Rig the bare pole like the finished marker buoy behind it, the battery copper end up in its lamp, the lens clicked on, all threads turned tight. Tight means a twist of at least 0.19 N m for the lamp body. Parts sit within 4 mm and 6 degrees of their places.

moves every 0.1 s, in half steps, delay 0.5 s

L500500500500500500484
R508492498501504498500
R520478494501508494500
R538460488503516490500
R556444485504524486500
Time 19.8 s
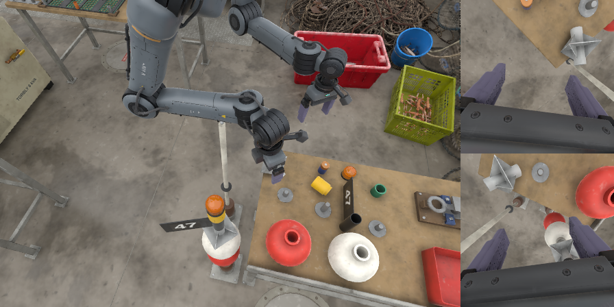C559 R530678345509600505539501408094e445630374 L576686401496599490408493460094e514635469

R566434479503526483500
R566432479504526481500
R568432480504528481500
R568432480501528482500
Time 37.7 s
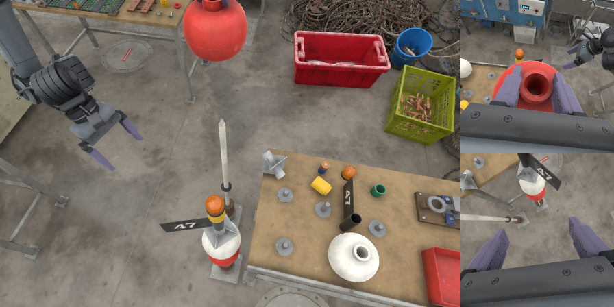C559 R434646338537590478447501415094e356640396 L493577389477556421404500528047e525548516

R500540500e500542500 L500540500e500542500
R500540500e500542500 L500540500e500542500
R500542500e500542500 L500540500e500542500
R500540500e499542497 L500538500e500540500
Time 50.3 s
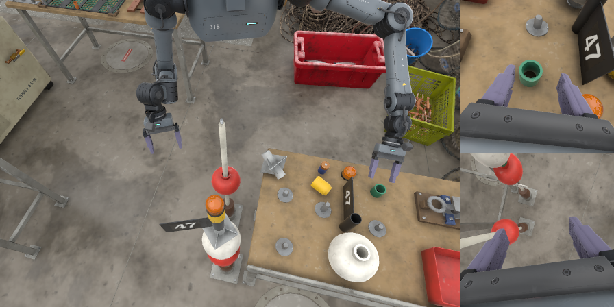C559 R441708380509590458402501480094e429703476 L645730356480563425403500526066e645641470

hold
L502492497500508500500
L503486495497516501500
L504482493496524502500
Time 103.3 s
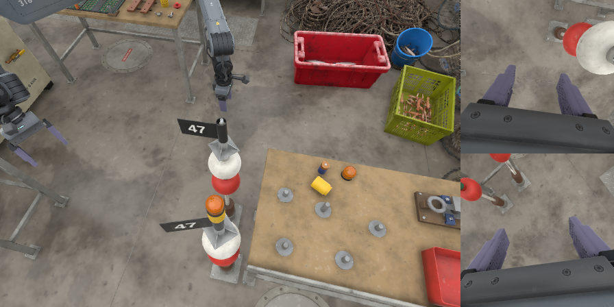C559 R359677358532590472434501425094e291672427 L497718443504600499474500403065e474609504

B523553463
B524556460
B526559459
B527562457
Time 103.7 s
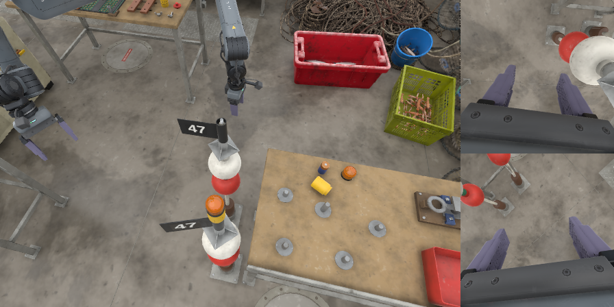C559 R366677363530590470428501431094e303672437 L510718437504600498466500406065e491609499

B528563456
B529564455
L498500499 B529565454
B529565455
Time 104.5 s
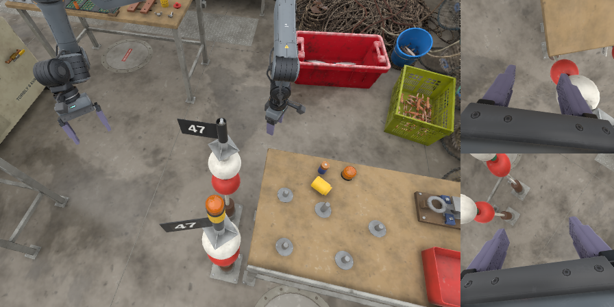C559 R390677375521590463413501451094e347672462 L548718410503600497443500418065e545609476

B526558459
B524556461
B522552464
B521549466
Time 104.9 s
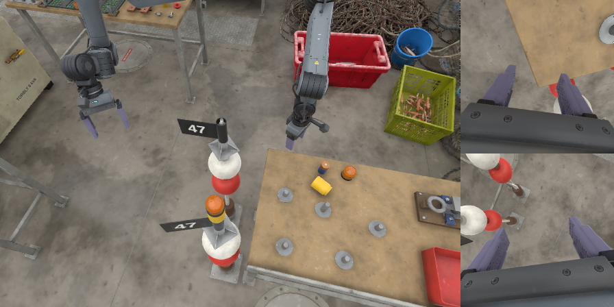C559 R404677379516590460407501464094e374672471 L566718392503600497432500426065e572609457

B519544469
B517540472
B515535476
B513530479
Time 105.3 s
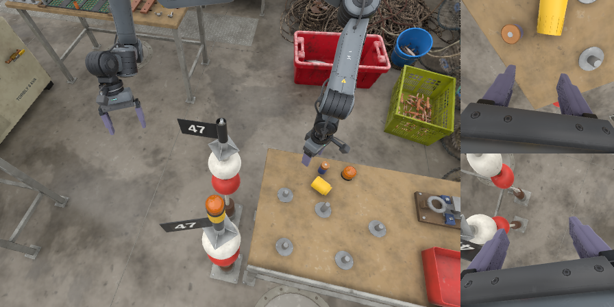C559 R417677380511590459403501476094e399672476 L580718373503600497424500435065e593609437

B510525483
B508519487
B505513491
B503507495
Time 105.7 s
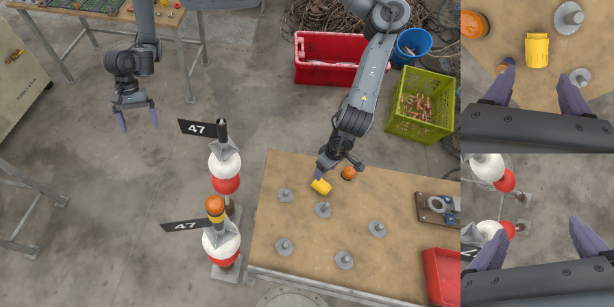C559 R427677381507590458401501485094e419672478 L588718358502600496418500443065e608609420

hold
hold
L500504500503496502500
L503508499509492505500
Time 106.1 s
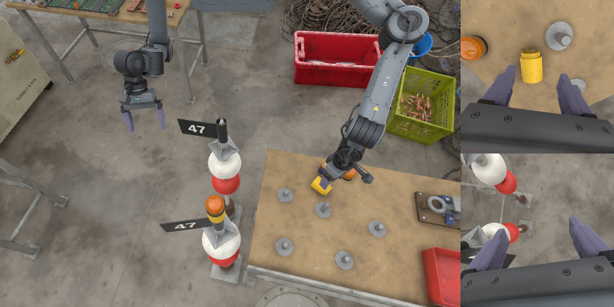C559 R432677380505590458401501490094e430672478 L592718350502600496415500447065e616609410

L503516502514486508500
L505524508517482510500
L504530512518480513500
L507532516517480515500
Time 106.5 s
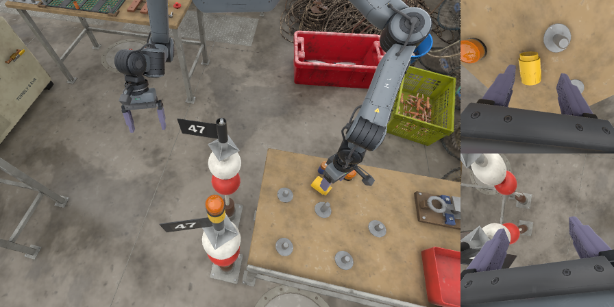C559 R432677380505590458400501490094e431672478 L592718349502600496415500447065e617609408

L505526515513484510500
L503518511508488507500
L501510505
hold
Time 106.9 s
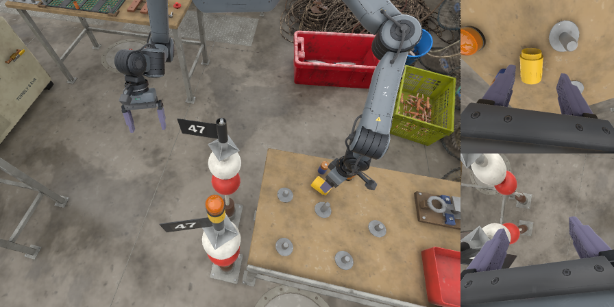C559 R432677380505590458400501490094e431672478 L593722350494600507422500437065e612612406

L500500500500500500500
hold
L500502500
L498518503
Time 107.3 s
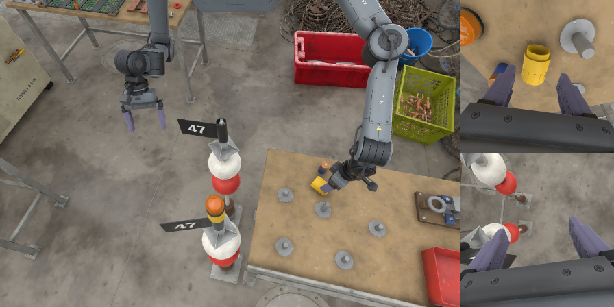C559 R432677380505590458400500490094e431672478 L594728353485598514430500429065e607617405

L496536507
L495550509
L496554507
L497550505
L496540502
L498522499
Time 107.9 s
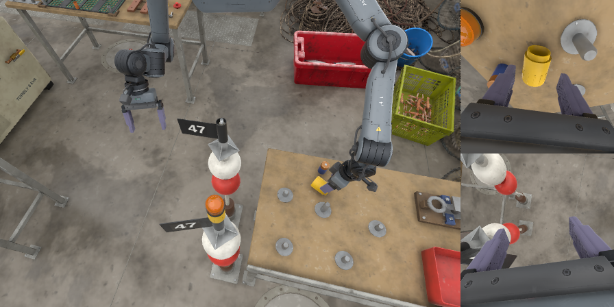C559 R433677380505590457400501490094e431672478 L593729353485598514430500429065e606619405

hold
hold
hold
L500500500500500500460
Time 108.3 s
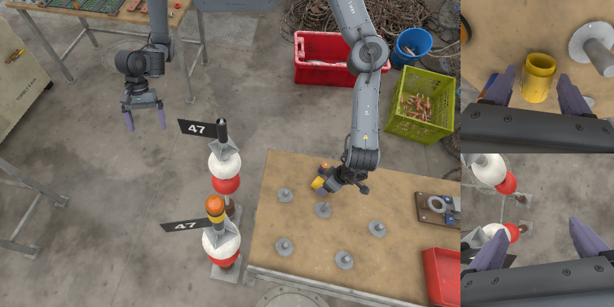C559 R432677380505590458400501490094e431672478 L592740355485598514430500429065e598627405

L500500500502500501460
L500500500500500500460
L497500501500500500500
hold
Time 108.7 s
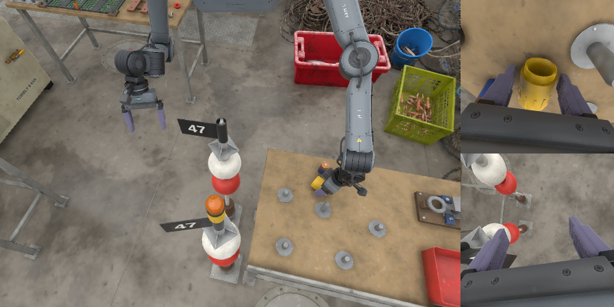C559 R433677380505590458400501490094e431672478 L592743355485598514430500429065e594629404

L500500500500500500460
L500500500500500500490
L500500500500500500490
L500496500500500500490
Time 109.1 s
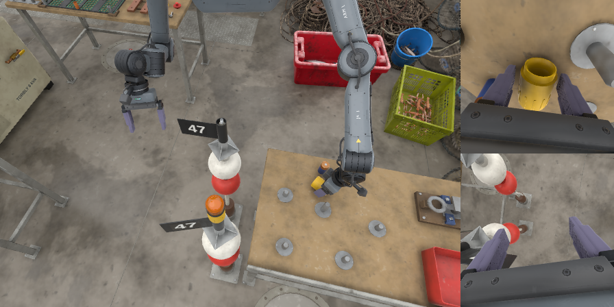C559 R432677380505590458400501490094e431672478 L592743355485598514430500429065e593629404

L500476500
L498450499
L489430498496508495500
L472426500491518492500
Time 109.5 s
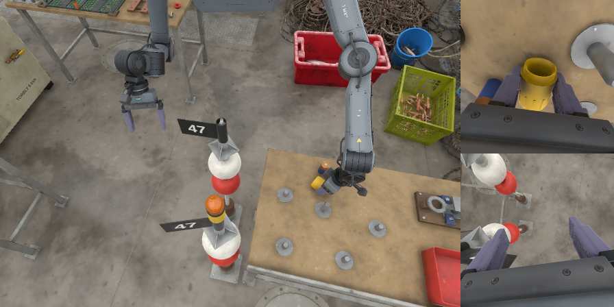C559 R432677380505590458400501490094e431672478 L592743355485598514430500429049e593629404

L460444501486526489500
L452468502484528488500
L450480502483530490500
L451480501481530489500e507478497
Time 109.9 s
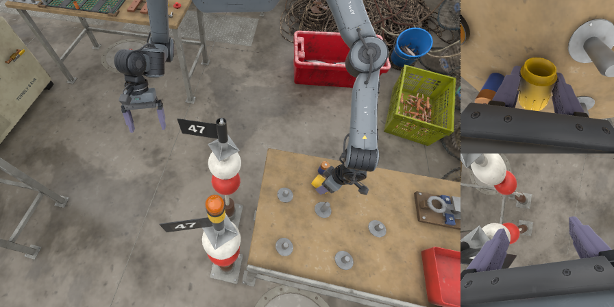C559 R432677381505590458400501490094e431672478 L592738355485598514430500429049e601625405

L452476499480530490500
L452476499479530492500
L451476501479530492500
L450472502481530493500
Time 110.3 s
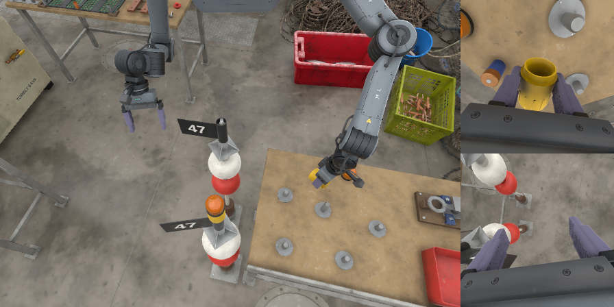C559 R433677380505590458400501490094e431672478 L584726355496600506419500442049e612616407

L447468498479530497500
L449468500479530497500
L448468501478530498500
L446466500478530498500
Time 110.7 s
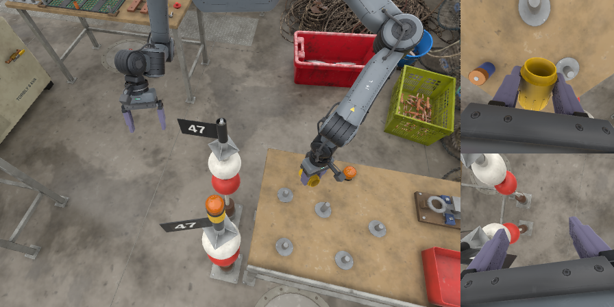C559 R432677380505590458400501490094e432672478 L574721354503599490407500462049e614612407

L446466500478530501500
L445466502477530503500e505482499
L447464503477530503500e503484499
L444464504479530504500
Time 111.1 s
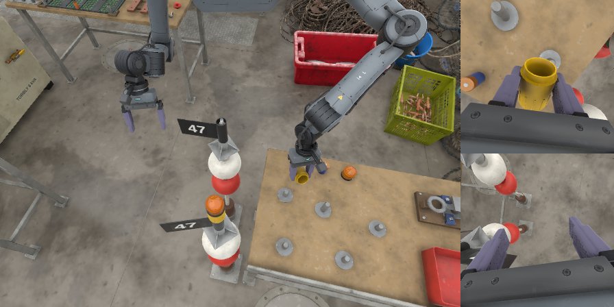C559 R433677380505590458400501490094e432672478 L562714354504596474401500485049e614609406

L442464503478530505500
L444464504477530507500
L444464504479530508500
L443464505480532509500
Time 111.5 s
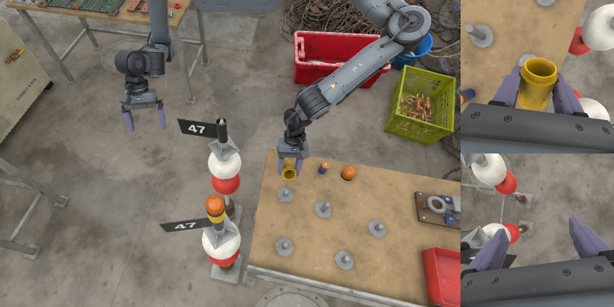C559 R432677380505590458400501490094e432672478 L550707354496590457400500508049e615606406

L441462504481532512500
L441462504480530514500
L443462505480530514500e502496501
L444462508481530512500
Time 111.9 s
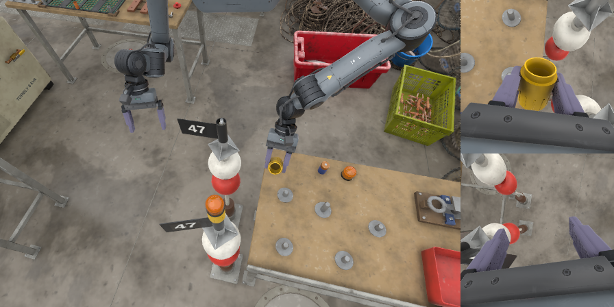C559 R432677380505590458400501490094e431672478 L538699355482581445405500531049e617604407

L441458509482530515500
L441458513483532516500
L441450516485532517500
L443442521487530518500
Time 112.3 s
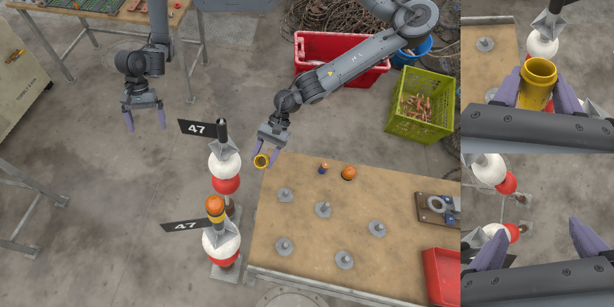C559 R433677380505590458400501490094e431672478 L525691355463570440415499552049e619603408

L448444539486530520500
L456452558488530521500e506504506
L463468576490530520500e511508509
L467482585490530520500e505524510
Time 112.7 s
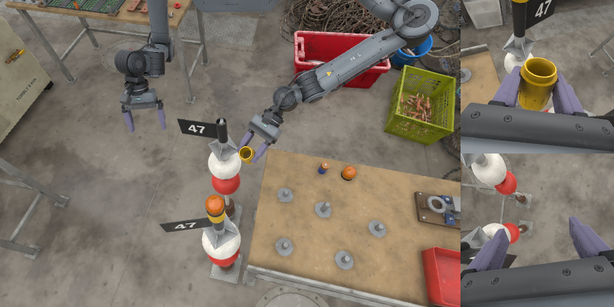C559 R432677380505590458400501490094e431672478 L512682357442557442429500571049e619603408

L471490595491530523500e504532512
L473494596492530521500e506542518
L479496578494524517500e512546523
L488498556497518512500e507530516
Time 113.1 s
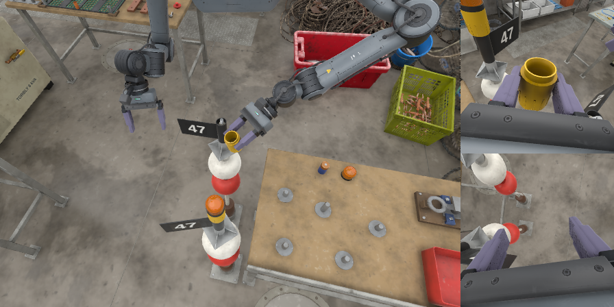C559 R432677380505590458400501490094e431672478 L500670366423542453448500585049e620603408

L493500531499510506500
hold
hold
hold
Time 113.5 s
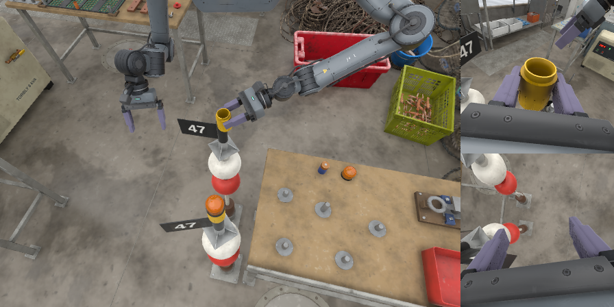C559 R433677380505590458400501490094e431672478 L493667386408526470468500595049e621609411

hold
hold
hold
hold
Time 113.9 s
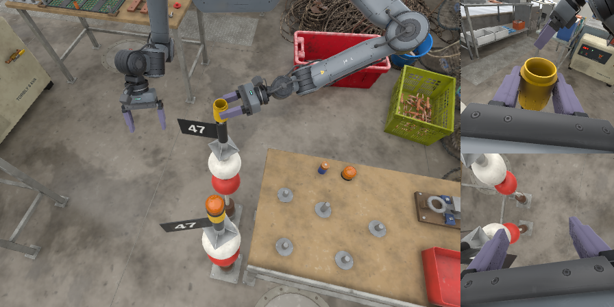C559 R433677380505590458400501490094e431672478 L491667393405520477476500597049e622614413

L502506501499502502500
L502514501
L500518500
L500520500
L500520500
L501516498
L500508500
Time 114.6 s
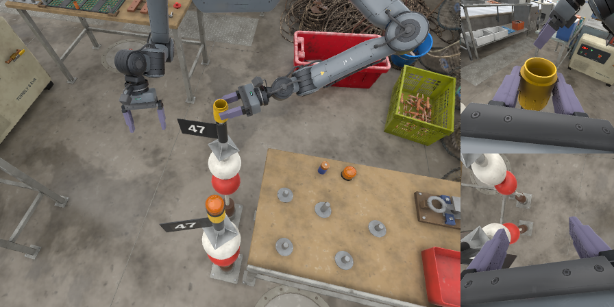C559 R433677380505590458400501490094e431672478 L491668393405520478477500597049e622614414

L500502500
hold
hold
L500500500500500500523
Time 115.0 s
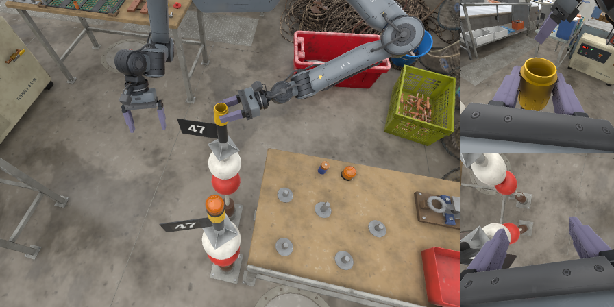C559 R433677380505590458400501490094e431672478 L491672393405520478477500597049e621616414

hold
hold
hold
hold
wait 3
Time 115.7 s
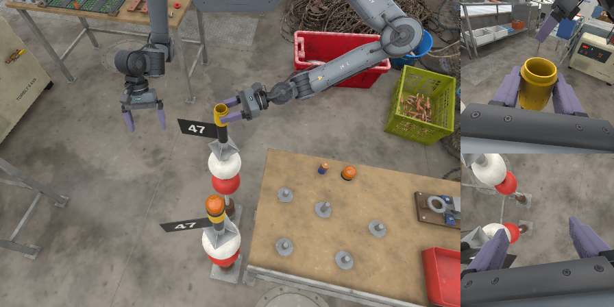C559 R433677380505590458400501490094e431672478 L491673393405520478477500597049e620617414

L500502500500500496500
L500504500503500488500
L498502499505500480500
L498504499506500471500
L497506501506500466500
